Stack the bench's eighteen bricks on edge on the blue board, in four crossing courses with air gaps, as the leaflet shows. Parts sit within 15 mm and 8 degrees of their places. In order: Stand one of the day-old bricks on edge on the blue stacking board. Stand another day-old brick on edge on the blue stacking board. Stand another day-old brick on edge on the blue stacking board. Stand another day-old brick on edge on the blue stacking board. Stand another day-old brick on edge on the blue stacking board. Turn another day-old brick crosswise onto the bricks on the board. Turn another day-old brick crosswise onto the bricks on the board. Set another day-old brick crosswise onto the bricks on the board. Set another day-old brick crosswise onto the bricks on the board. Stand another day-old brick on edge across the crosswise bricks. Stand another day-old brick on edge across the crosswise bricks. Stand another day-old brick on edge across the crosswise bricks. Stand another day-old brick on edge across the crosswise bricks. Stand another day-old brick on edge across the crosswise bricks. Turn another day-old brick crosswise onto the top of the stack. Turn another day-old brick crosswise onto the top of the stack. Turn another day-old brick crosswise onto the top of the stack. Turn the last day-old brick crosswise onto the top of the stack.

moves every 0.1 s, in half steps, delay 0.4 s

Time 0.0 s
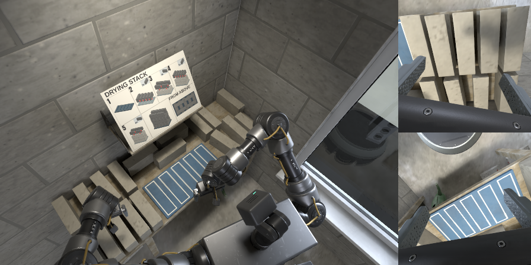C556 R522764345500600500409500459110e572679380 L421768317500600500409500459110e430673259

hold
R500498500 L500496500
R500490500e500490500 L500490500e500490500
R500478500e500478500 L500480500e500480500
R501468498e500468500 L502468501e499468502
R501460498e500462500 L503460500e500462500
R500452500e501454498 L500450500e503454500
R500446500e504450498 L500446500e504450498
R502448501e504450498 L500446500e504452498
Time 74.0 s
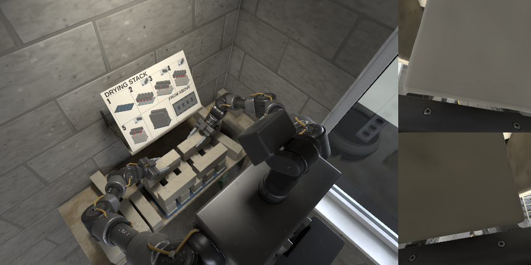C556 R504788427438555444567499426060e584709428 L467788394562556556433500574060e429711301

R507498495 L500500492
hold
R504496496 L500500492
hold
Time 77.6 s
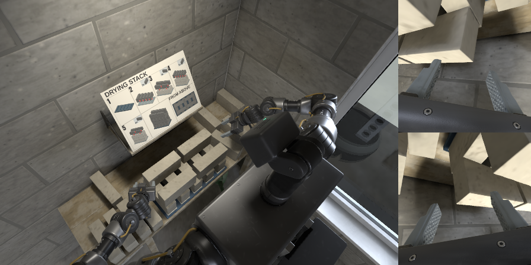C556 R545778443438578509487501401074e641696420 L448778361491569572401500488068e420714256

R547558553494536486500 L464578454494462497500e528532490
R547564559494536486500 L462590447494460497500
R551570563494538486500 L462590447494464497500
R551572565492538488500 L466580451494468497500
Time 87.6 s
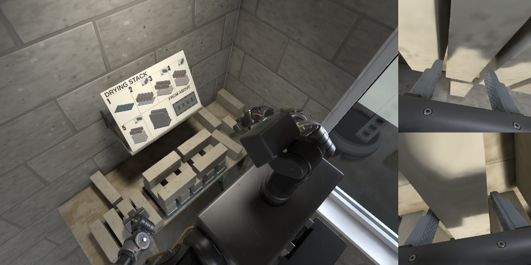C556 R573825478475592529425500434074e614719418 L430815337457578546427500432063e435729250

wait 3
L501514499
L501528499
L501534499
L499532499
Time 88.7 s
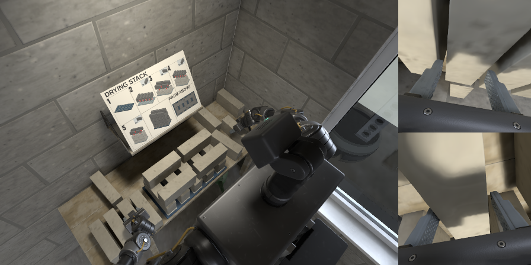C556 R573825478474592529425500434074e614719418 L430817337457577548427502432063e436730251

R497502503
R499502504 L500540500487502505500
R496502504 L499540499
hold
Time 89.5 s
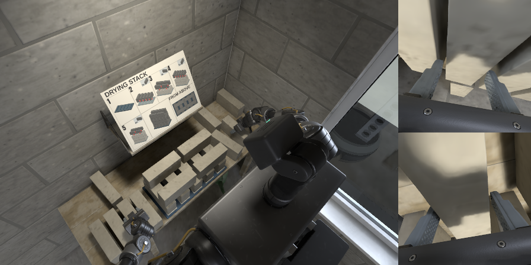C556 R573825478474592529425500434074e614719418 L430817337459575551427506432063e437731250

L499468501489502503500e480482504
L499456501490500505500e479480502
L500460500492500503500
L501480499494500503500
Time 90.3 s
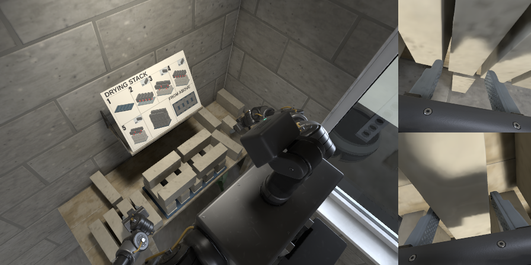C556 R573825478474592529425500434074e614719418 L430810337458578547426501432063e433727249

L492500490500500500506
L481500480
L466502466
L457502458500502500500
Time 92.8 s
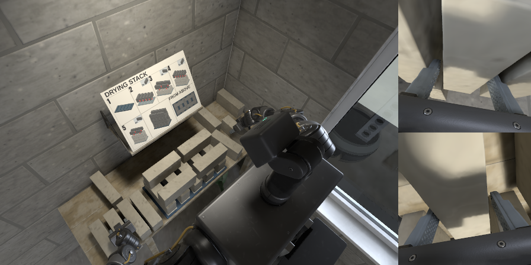C556 R573825478475592529425500434074e614719418 L415821324458578547425500434069e433725243

R500500500500500500460 L500502500499500501460
R500500500500500500460 L499502499499500501460
R499500499500500500490 L501502501500500500490
R499500499500500500490 L501502501500500500490
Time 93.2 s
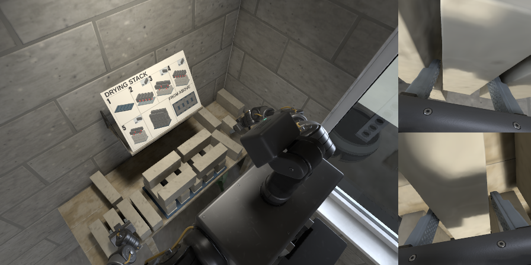C556 R573825478474592529425500434074e614719418 L415822324459578547425501434069e433726243

R499498499500500500490 L501500501500500500490
R499484499 L501486501
R499466499 L501468501
R499438499 L501436501e474466481
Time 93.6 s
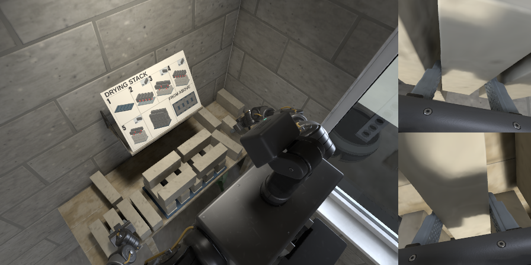C556 R573825478474592529425500434060e614719418 L415822324458578547425500434060e433726243

R501404501 L499402501e462450474
R506368500 L499380499e461442465
R504360496 L504362496504498504500e466444466
R497362497 L506358503504492504500e470448473
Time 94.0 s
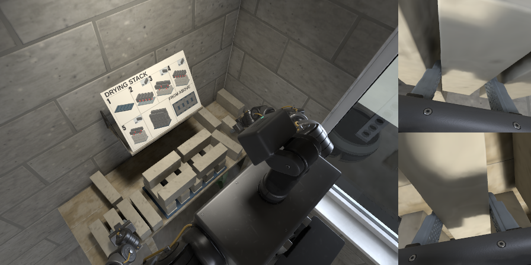C556 R572824478475593528425500434060e616719418 L415821324459579545425499434060e432725242

R490376493 L511364515506488503500e477460487
R479384481 L527384533507482501500e487486515
R469396466 L542396546507476501500
R459414452 L552414553507478501500
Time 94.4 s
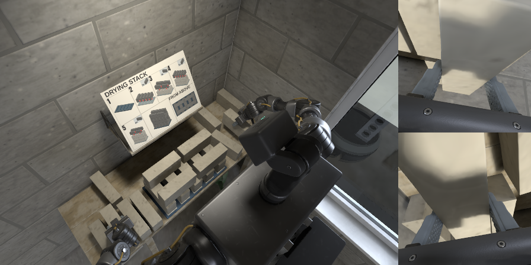C556 R573806477476593528425500434060e629707421 L416803323459580544426498433059e425715236

R461430451503498506500 L549428550506482503500
R463440448503496503500 L546438544506482503500e597610536
R457438440503494503500 L553434545506484503500e595592550
R448432429503490503500 L564430555503490503500e580570572
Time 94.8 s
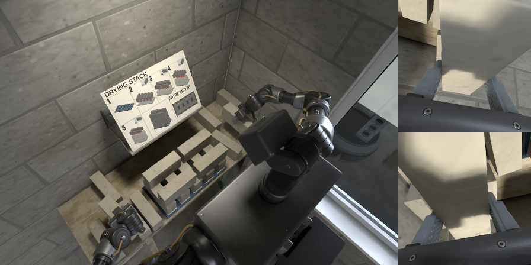C556 R568785472476593528425500434060e636697423 L422781330452580537436498423060e423713238

R439430418502488504500 L578434565504504498500e579566582
R438428420502490504500e468500517 L578436568504514498500e559540581
R435432420502496504500e449506521 L583450572504524501500e541524577
R432438423503502506500e429498530 L586470572504530501500e528512574
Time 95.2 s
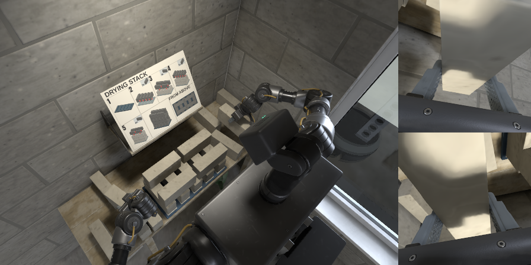C556 R560776461475593528427501432060e636695424 L432771340447578533445498417060e440732246

R424452426504506504500e411488538 L589480578504530501500e519504577
R420464433503508503500e396480541 L587484576503524500500e521500584
R429478444e403482533 L592482578503514500500e523494597
R447486463500502503500e427484521 L590484573e526490599
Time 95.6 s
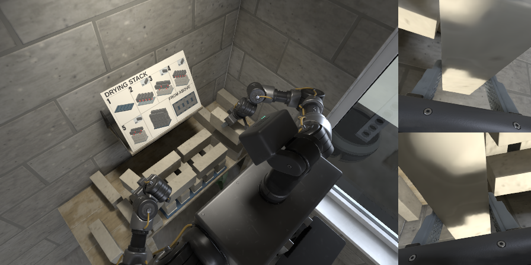C556 R549767447474593526430500429060e629697427 L445763353451579537438498421060e453742262

R468492476e455488514 L594482575501502501500e532484605
R482494484e474490508 L594482575e536480603
Re487492505 L593482573e543476598
R500486492e494492503 L590482571e547472594
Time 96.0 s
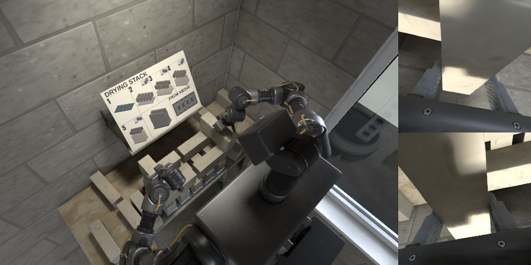C556 R533764434475593528427501432060e609695434 L463763371457578545427499432060e456742278

Re497492503 L580482561e547472583
Re500492503 L569482552e545474570
L554484536e537480552
L544484523e529484537
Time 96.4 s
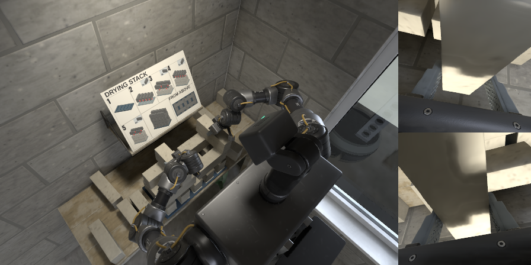C556 R529766432474593528426500432060e603695435 L478763386457578545426499432060e462737299

L526484507e517492520
R502482491 Le509498508
hold
hold
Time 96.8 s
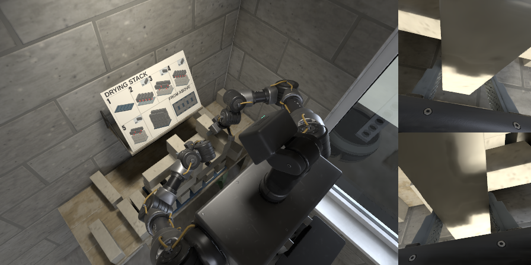C556 R529766432474592528426500432060e603695435 L492762400457578545426499432060e470732314

hold
hold
hold
R505482488
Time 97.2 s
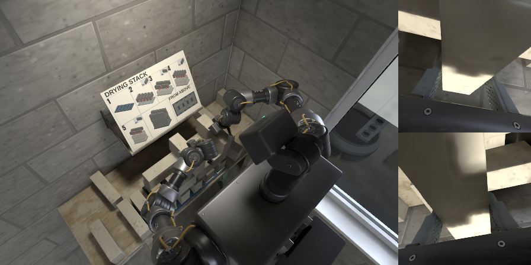C556 R529765432474592528426500432060e603694435 L494762401458578545426499433060e472731316

R506480487
R505480486
R504482490
hold
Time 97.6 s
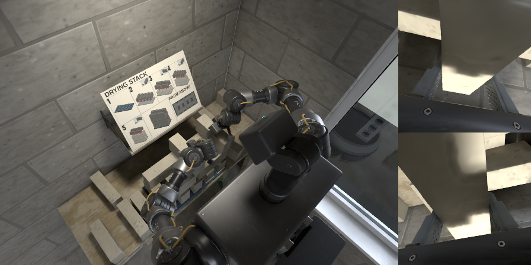C556 R529765432474592528426500432060e603694435 L494762401458578545426499433060e472731316

hold
L504484493
R503484494 L503484494 B499500500
R498484496 L500484497 B497500500
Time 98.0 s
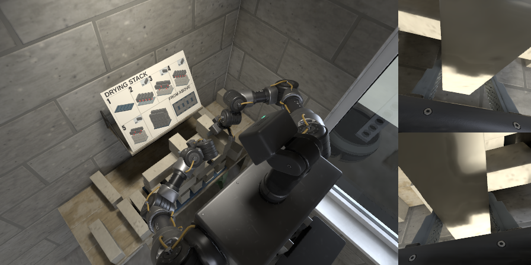C556 R529765431474592528427500432060e603694435 L494762401458578545426499433060e472731316

R494482500 L497484500 B494500500
R492482503e492494503 L496484502 B492500500
R492480506e492494503 L493484505 B490500500
R489482509e492494503 L489484506 B488500500
R486482512e489492503 L486484509 B486500500
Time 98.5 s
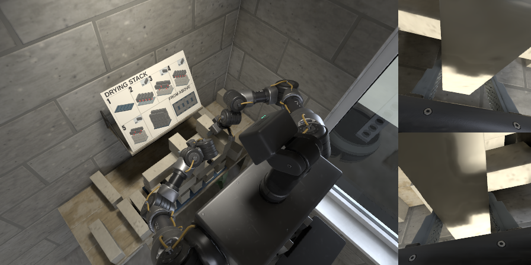C556 R529765431474592528426500432060e603694435 L494762401458578545426499433060e472730316

R482482514e490492505 L485484511 B485500500
R482480514e486492504 L485484513 B484500500
R481480515e485490505 L484482515 B484500500
R481482515e485492505 L484484515 B483500500
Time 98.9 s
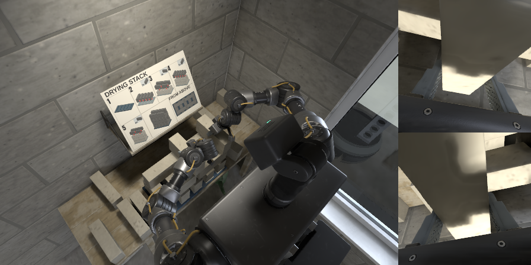C556 R530765431474593528427500432060e604695432 L494762401458578545426499433060e474729315

R481482515e485492505 L482482514 B484500500
R484480515e486492504 L482482514 B484500500
R484480515504502501500e486492504 L484482512 B485500500
R485482511e486492504 L485484511 B486500500
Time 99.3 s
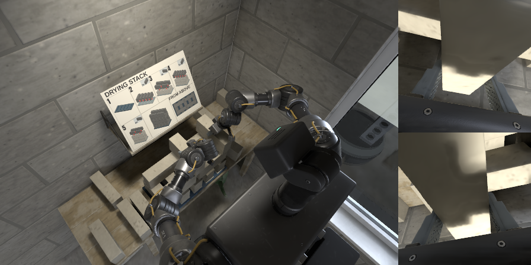C556 R530765431474593528427500432060e606694428 L494762401458578546426499433060e477726312

R486480509501500501500e487492502 L489482509 B487500500
R489480509e490492502 L490484505 B489500500
R493482505e490494502 L494482503 B491500500
R494482500e492494503 L497482500 B493500500
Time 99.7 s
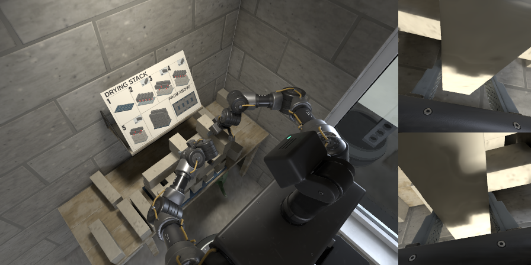C556 R530765431474592528426500432060e607694423 L494763401458578545426499433060e480724310

R497482497e494494503 L500484497 B495500500
R500480494e500492503 L501484493
Re501494501
Re499494501
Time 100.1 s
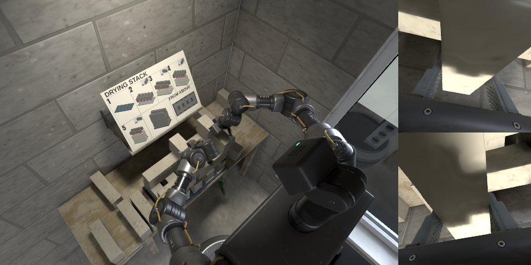C556 R530765431474592528426500432060e608694420 L494762401458578545426499433060e482721309

hold
hold
hold
R504490490 L508490485503500500500
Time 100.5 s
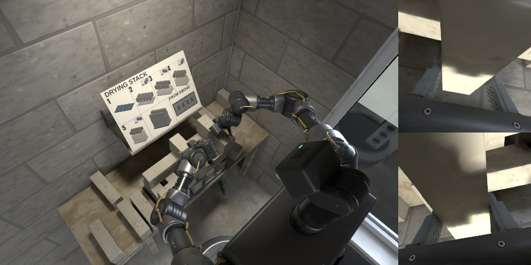C556 R530765431474592528426500432060e608693419 L494762401458578545426499433060e483721308

R504500490 L509498484
R504506490 L508504485
R505502491 L504502490
R502496491 L502496491
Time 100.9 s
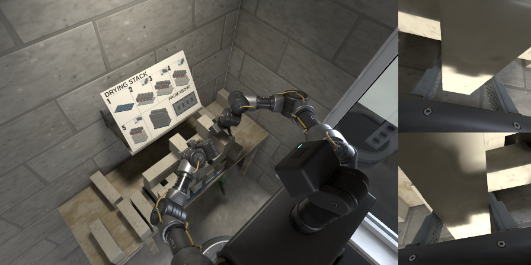C556 R530765431474592528426500432060e608694419 L494763401458578545426499433060e483721308

R505492491 L504492490
R505488488
hold
hold
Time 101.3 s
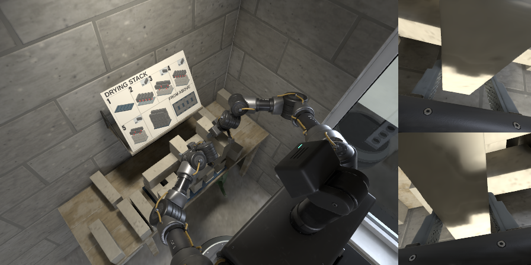C556 R529769431474592528426500432060e609696418 L495766400458578546426500433060e482721307

hold
R502502491500500500510 L504500493501500499538
hold
hold
R504502496
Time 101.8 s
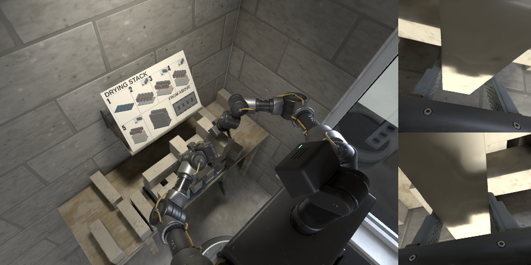C556 R529770431474592528426500432060e608696418 L494766400458578546426500433060e482721308

hold
hold
hold
hold
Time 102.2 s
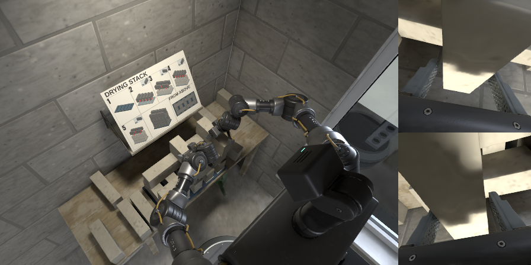C556 R529769430474592528426500432070e608696418 L495766400458578546426500433076e482721308

R501488499 L498490496
R501468499 L497472497
R500444500e494462516 L497452497500500503500
R500428500e490438523 L497436497
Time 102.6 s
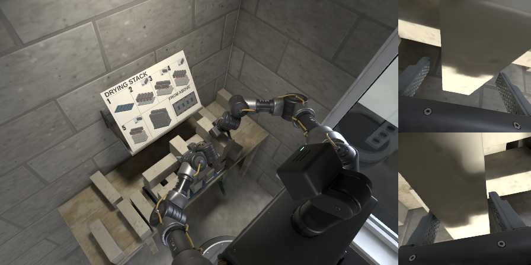C556 R530770430474592528426500432070e608697418 L495766400458578546426500433098e482721307

R506418505503498500500e500430524 L489434488
R516420512504494501500e521440519 L473442473
R534440525506488505500e561464510 L454464456
R549470541511480512500e600484496 L438486441500498500500
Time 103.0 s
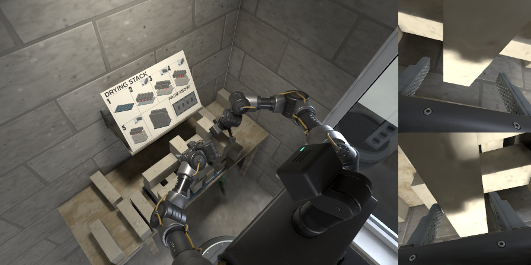C556 R530763430474592528426500432070e608693419 L495760399458578546426500433098e482722307

R565502553515482516500 L427508431
R572522560517490520500 L423520425
R566542555515496519500 L421530423
R549562541513498515500 L420540422500498500500
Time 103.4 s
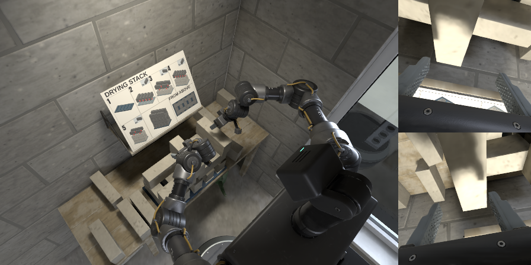C556 R533750432471591530429500429070e612682423 L490751394458578546426500433098e482726303

R528584525510498509500 L420548425500494500500
R518604516506498505500 L421552429500492500500
R515616513503498506500e502550480 L423554430500490500500
R516620512503498506500e492552482 L426554430504492498500
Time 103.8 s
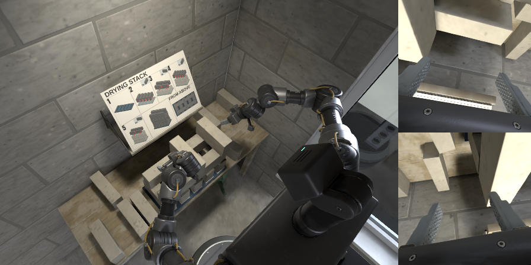C556 R547755444457583536436500424070e637683418 L473755378458578546426500432098e476734288

R518620513504498504500 L427552429507494495500e428476413
R516620509503498503500 L429552430505498494500e426466412
R512612508503498503500 L429552433505502494500e432460411
R509600505 L430556434505506494500e440458408
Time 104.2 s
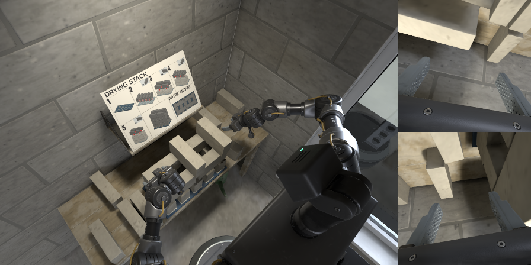C556 R551775448453580538437500423070e642692414 L458765364455578544430500428098e466736270

R507580504 L438562441507508493500
R506562503501500501500 L448576447507508493500
R503540500 L455588454508506494500
R501518499 L457592455507504495500
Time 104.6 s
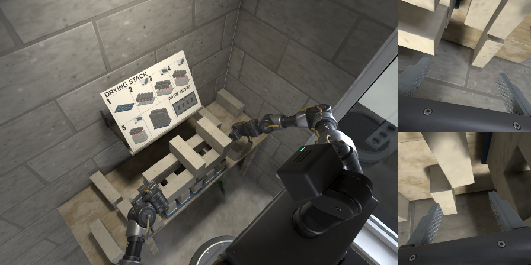C556 R554798450451578539438500422070e637703410 L444776350458577547431506428098e451730253

L458588460505502494500e506504473
R500500500 L464578465505500494500e506506484
L472564472504500496500
L479546478
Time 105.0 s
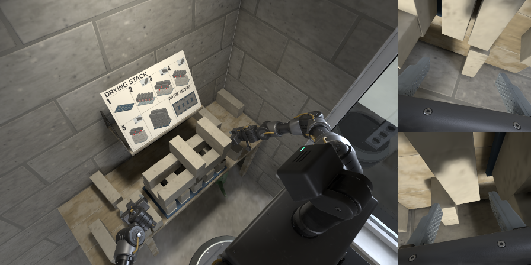C556 R555808451450577539438500421070e632711406 L434789341463577552428512431098e446725239

L488528486
L495514493
hold
L500500500
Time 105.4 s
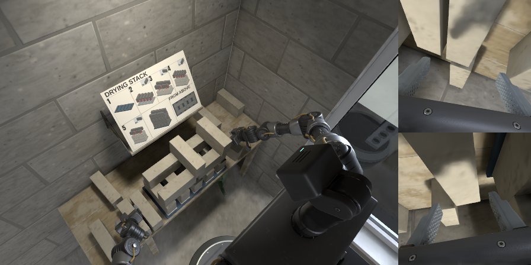C556 R555809451450577539438500421070e632712406 L426806333467576555428517433098e447726235

hold
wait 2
R499500501
R499502504
R497502506
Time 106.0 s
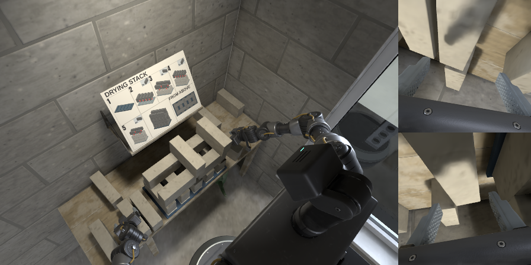C556 R555809451450577539438500421070e632712406 L425809332467576555428517433098e448727235

hold
hold
hold
L506506508501500499500
L509514517501502499500
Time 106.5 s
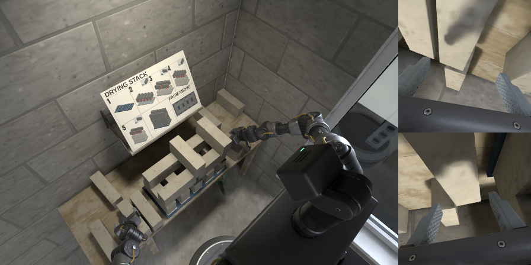C556 R554809451450577539438500421070e631712406 L425809332467576555428517433098e448727235

L509526517
L505534510
L503540503
L501536499
L500526497
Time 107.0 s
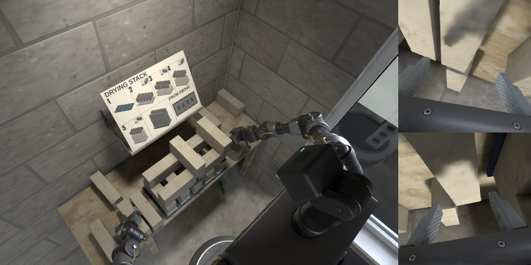C556 R554809451450577539438500421070e631712406 L426810333467576556428518433098e449728236

L500516500
L500508500
hold
hold
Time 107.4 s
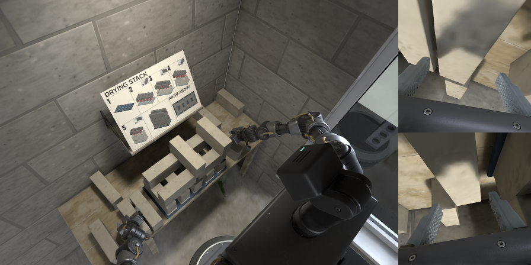C556 R554809452450577539438500421070e631712406 L426817334468576556428518433098e452731240

L500502500500500500469
hold
hold
hold
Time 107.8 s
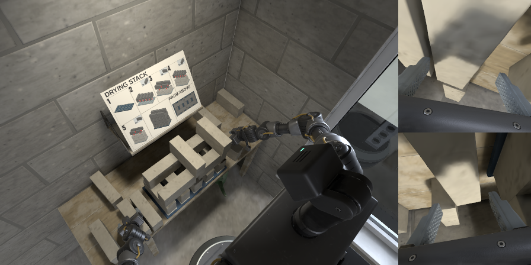C556 R554809452450577539438500421070e631712406 L426819334467576556428518433098e453732241

hold
hold
R494498497 L486512485
L486522485494498503500
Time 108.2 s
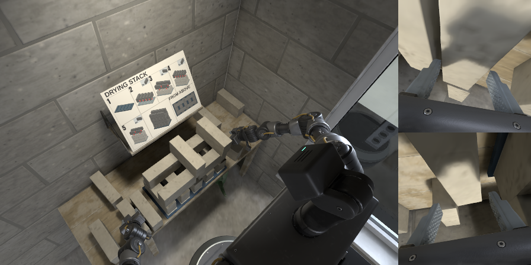C556 R555810452450577539438500422070e631712406 L428819336468576557427520434069e453732241

R500500500 L485530487
R500500500 L484534485
L482528484494498503500
hold
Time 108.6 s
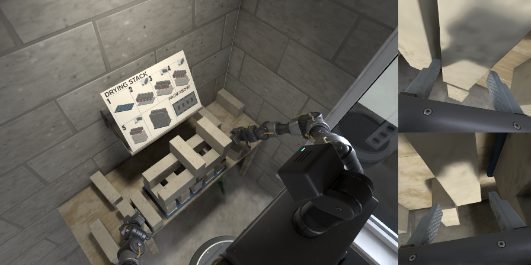C556 R554809451450577539438500422070e631712406 L428819336469575558427520434069e453732241

L487514488
hold
hold
hold
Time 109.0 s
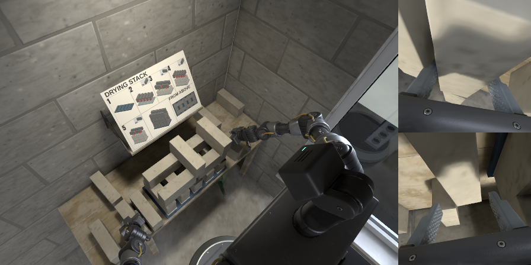C556 R555810452450577539438500421070e631712406 L427823335468576556428519434069e455734243

L494502495499498501460
L494502495499498501460
L493504493499498501460
L493504493497500500490
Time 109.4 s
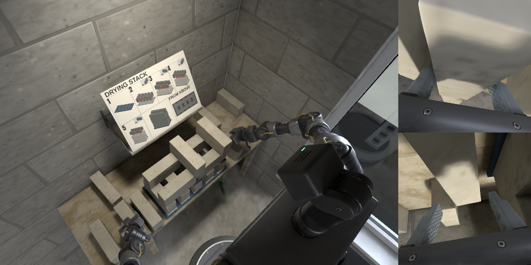C556 R554809451450577539438500421070e631712406 L426824334468576556428518433068e455734243

L493502493497500500490
L496486496500500500490e487490494
L497466497
L497434500497500503500
L499398507499498504500
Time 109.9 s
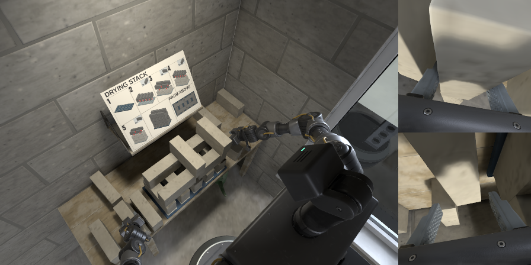C556 R554809451450577539438500421070e631712406 L427824334468576556428518433060e455734243

L502370513500498508500
L509352511500496508500e460462472
L512350519502492510500e465466488
L516360528502488510500e476476508
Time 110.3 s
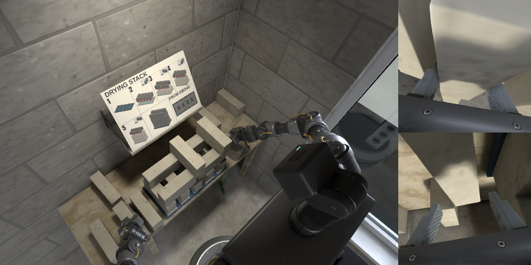C556 R553810452451578539438500421070e631712406 L426819333468579553427516433060e452732241

L530376541500486508500e493496534
L545382554502486507500
L558388564502490507500
L563392568500496508500
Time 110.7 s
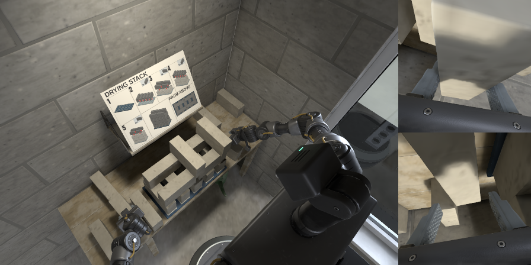C556 R554809452450577539438500421070e631712406 L429794334462579548430509429060e446725235

L561400566499502507500
L564406566499506507500
L569432567500506506500
L577452575504508504500
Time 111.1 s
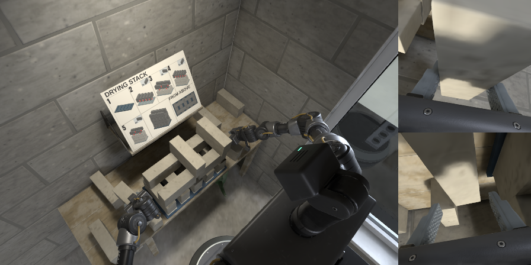C556 R554810452451578539438500421070e631712406 L437776344455579541436504423060e449729246

L582468582504508501500
L588478585503510500500
L592480586503510500500
L590480582503512503500
